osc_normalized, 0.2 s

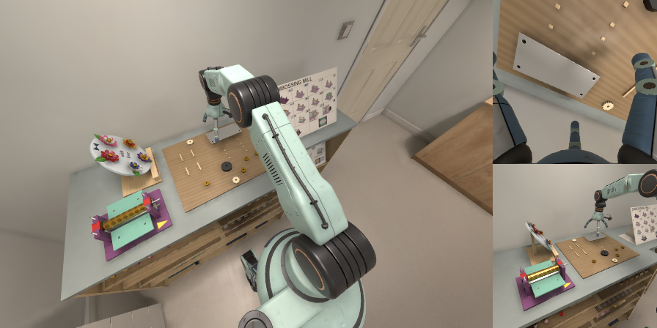R 666 0 100, 1 1 -100, -3 100 1, 142, tips 0 -110 128, 81 47 141, -80 47 141. Base. Camera 33 177 690, 50 -27 -82, -47 -88 0

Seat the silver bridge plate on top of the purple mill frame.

[0.000, 0.000, 0.000, 0.000, 0.000, 0.000, -1.00, 0.000, 0.000, 0.000, 0.000, 0.000, 0.000, 0.000, 0.000, 0.000, 0.012, -0.173, 0.000]
